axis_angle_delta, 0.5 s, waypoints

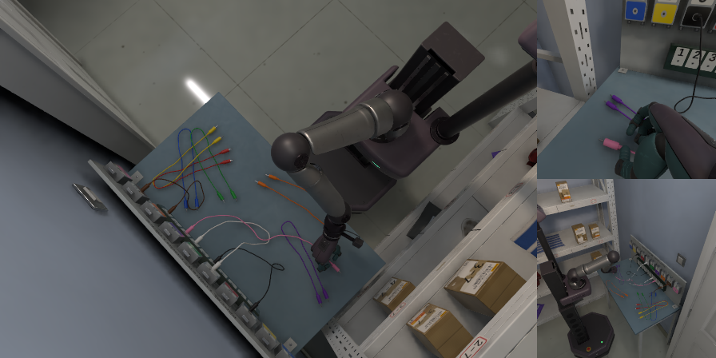R 456 236 31, 0 52 -86, 100 1 0, 8, tips 17 31 106, 18 64 108, 7 43 74, -10 40 66, -22 39 60. Base. Camera 570 37 1497, -10 -11 -99, -74 68 0

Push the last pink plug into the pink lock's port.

position: 0.0 2.0 -3.2; rotation: -0.08 0.15 -0.99 0.5; gripper: 0.8; thumb: 0.0 0.0 0.0; index: 0.0 0.0 0.0; middle: 0.0 0.0 0.0; ring: 0.0 0.0 0.0; little: 0.0 0.0 0.0
base: 0.0 0.0 0.0
